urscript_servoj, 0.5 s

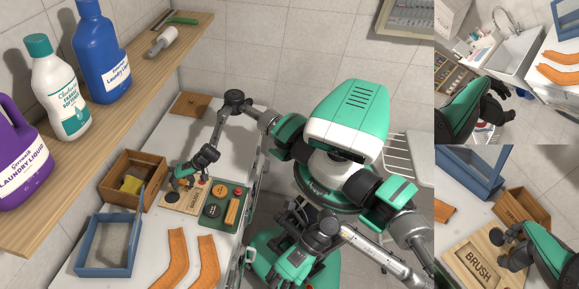R joints 96 92 -86 130 50 -80 80, 461 -396 64, 5 -4 -100, 78 -62 6, 37, tips 15 21 125, 24 73 125, 6 73 125, -10 40 66, -22 39 59. L joints 117 55 -79 124 71 -89 68, 491 135 223, 10 -1 -100, -100 -1 -10, 29, tips 15 -25 125, 23 -69 125, 6 -69 125, -10 -40 67, -21 -39 59. Torso joints 194. Base. Camera 819 273 1043, -45 -56 -70, -78 63 0
servoj([1.6718, 1.6042, -1.5039, 2.2643, 0.8698, -1.4025, 1.3954]) # right
rq_move(156) # right
set_thumb([0.015, 0.021, 0.125]) # right
set_index([0.024, 0.073, 0.125]) # right
set_middle([0.006, 0.073, 0.125]) # right
set_ring([-0.010, 0.040, 0.066]) # right
set_little([-0.022, 0.039, 0.059]) # right
servoj([2.0350, 0.9542, -1.3818, 2.1563, 1.2429, -1.5567, 1.1908]) # left
rq_move(177) # left
set_thumb([0.015, -0.025, 0.125]) # left
set_index([0.023, -0.069, 0.125]) # left
set_middle([0.006, -0.069, 0.125]) # left
set_ring([-0.010, -0.040, 0.067]) # left
set_little([-0.021, -0.039, 0.059]) # left
set_torso([0.194])
set_base([0.000, 0.000, 0.0000])

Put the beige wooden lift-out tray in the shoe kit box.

servoj([1.6089, 1.6758, -1.5474, 2.3151, 0.7978, -1.3268, 1.4378]) # right
set_middle([0.006, 0.073, 0.126]) # right
set_little([-0.021, 0.039, 0.060]) # right
rq_move(178) # left
set_thumb([0.015, -0.024, 0.125]) # left
set_ring([-0.010, -0.040, 0.066]) # left
set_base([0.000, 0.000, 0.0001])
